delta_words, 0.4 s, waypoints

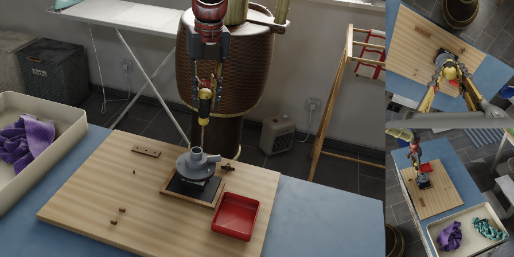R 51 476 782, 2 100 1, 98 -2 19, 31. Camera 759, 2 59 81, 100 -4 0

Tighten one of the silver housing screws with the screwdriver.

R left 5 down 3 away 3 cw 52 tipleft 1 close 31
